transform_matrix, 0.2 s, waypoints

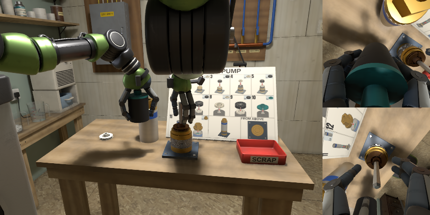R 532 -174 934, 0 -1 -100, -85 -52 1, 70, tips 0 -44 145, 12 43 147, -12 43 147. L 498 -36 950, 0 0 -100, 38 -93 0, 60, tips 0 38 145, 12 -39 147, -12 -38 147. Base. Camera -172 -237 1177, 94 18 -29, 17 -98 -4
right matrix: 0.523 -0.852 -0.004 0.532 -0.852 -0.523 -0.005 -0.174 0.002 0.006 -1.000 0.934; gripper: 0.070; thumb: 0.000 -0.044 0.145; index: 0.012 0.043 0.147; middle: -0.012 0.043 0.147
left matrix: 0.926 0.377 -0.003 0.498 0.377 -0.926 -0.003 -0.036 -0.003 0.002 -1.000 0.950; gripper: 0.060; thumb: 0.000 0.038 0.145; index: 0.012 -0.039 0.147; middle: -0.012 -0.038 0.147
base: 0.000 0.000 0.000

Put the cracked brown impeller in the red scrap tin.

right matrix: 0.531 -0.847 0.000 0.532 -0.847 -0.531 0.001 -0.172 -0.001 0.000 -1.000 0.902; thumb: 0.000 -0.043 0.145
left matrix: 0.943 0.334 -0.003 0.490 0.334 -0.943 0.000 0.013 -0.003 -0.001 -1.000 0.870; gripper: 0.045; thumb: 0.000 0.020 0.141; index: 0.012 -0.025 0.145; middle: -0.012 -0.023 0.144
